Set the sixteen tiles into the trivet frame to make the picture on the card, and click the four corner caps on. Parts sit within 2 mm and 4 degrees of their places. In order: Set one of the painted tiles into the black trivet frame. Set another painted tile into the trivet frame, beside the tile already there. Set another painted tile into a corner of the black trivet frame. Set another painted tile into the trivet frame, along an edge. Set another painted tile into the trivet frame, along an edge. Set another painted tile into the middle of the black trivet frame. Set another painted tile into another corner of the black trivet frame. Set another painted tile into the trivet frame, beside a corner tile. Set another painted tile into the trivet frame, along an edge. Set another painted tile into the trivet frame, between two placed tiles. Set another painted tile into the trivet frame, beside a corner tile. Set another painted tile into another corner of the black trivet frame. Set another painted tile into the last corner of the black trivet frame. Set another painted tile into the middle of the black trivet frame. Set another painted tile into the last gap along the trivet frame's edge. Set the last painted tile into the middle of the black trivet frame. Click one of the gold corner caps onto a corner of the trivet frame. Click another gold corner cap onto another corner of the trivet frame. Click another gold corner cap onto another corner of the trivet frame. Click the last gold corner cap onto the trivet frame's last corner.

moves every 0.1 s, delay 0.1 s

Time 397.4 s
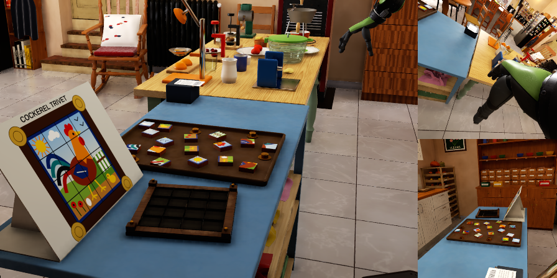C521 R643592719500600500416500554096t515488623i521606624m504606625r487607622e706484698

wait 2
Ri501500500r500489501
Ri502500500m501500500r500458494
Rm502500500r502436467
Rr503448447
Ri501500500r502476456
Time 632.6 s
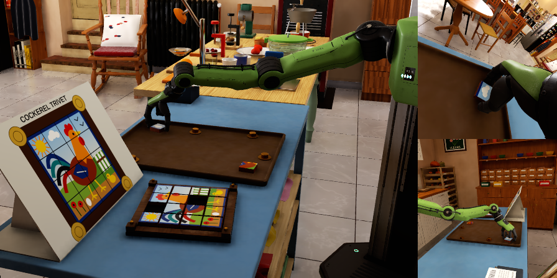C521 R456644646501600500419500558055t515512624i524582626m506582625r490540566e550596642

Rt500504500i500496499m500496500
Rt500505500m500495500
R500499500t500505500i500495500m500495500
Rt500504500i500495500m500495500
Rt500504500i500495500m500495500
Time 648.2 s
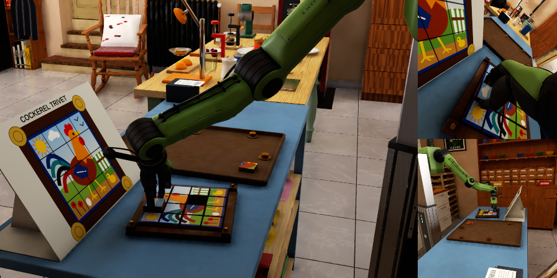C521 R468639502502600496512504599040t515519624i524573625m506574626r490543556e528563506

hold
hold
R500502500t500506499i499497499m500497499
Rt501500500i499500500m500499500
R500502499t500499500i500502500m500502500
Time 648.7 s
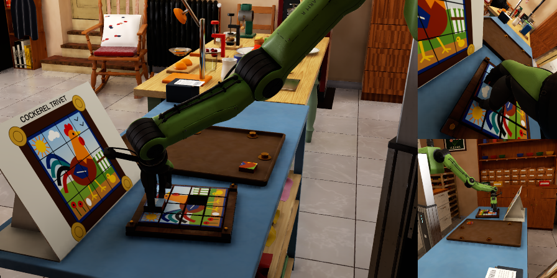C521 R468639502502600496512503599040t514518624i524573625m506573626r490543556e528563506

Rt500498500i500503500m500503500
R500501499t500497500i500505500m500505500
R500497500t500494500i500509500m500508500r500499502
R500486500502500500500t500496500i500509500m500509500r500498506
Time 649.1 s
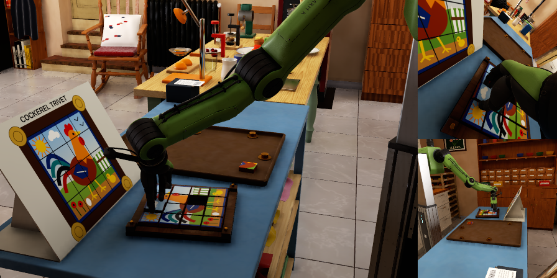C521 R468639502502600496512503599045t515516624i524575625m506576625r490543556e528563506

R501475500503500501500i500505500m500505500r500497507
R507478501503499501500i500501500m500501500r500498506
R516488504503497500500r500499504
R528495507504496500500i500499500r500500503
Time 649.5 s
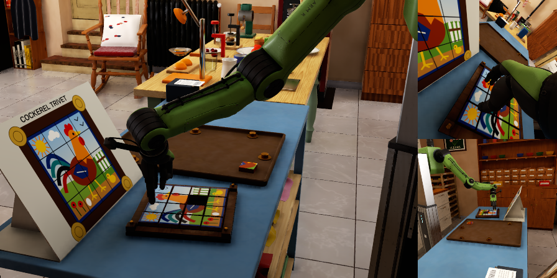C521 R469632502501600500511500599056t515512624i524583625m506583625r490540563e530564510

R538498509503495501500
R546502511502493502500
R550505512501493501500
R545507511500495500500
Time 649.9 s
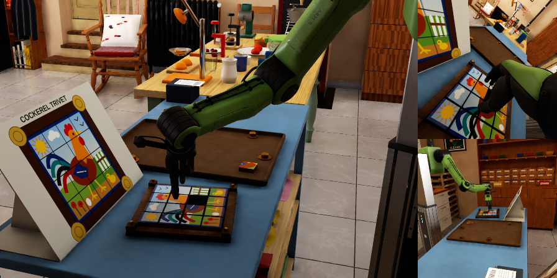C521 R481631505499600504505496600056t515511624i524582625m506583625r490540566e541571523

R536508508499496500500
R520506504
R507503501
hold
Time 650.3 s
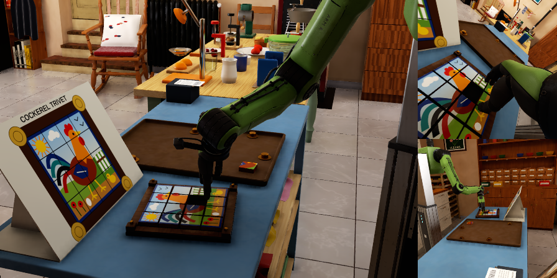C521 R499633510498600503497496600056t515511624i524582625m506583625r490540566e553573534

hold
hold
hold
B499500496
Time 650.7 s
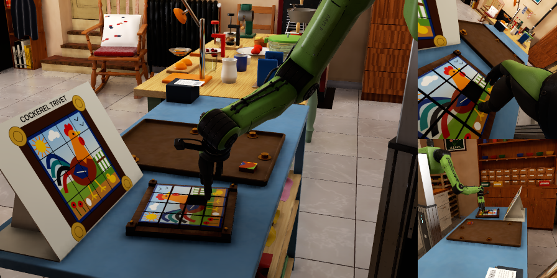C521 R499634510498600503497496600056t515511624i524582625m506583625r490540566e553573533

B494500484
B489500467
B483501450
R502499503500500500500 B479501438
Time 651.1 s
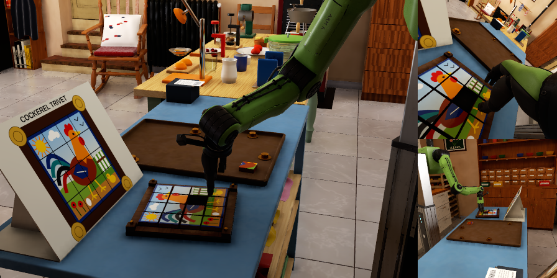C521 R502634519498600504503496600056t515511624i524582625m506583625r490540566e556573538

B477501431
B477502430
R500500499 B477502433
B480501443
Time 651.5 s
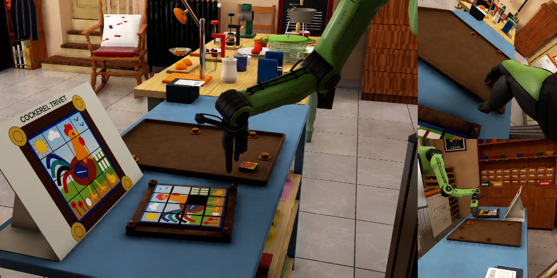C521 R518634551499600504523496597056t515511624i524582625m506583625r490540566e573573557

B485501457
B491501473
R498500498
hold
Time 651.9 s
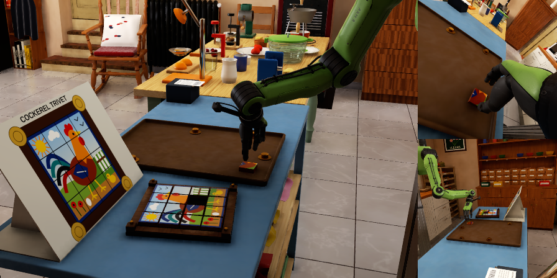C521 R529634566499600504533496594056t515511624i524582625m506583625r490540566e587573568

hold
hold
hold
hold
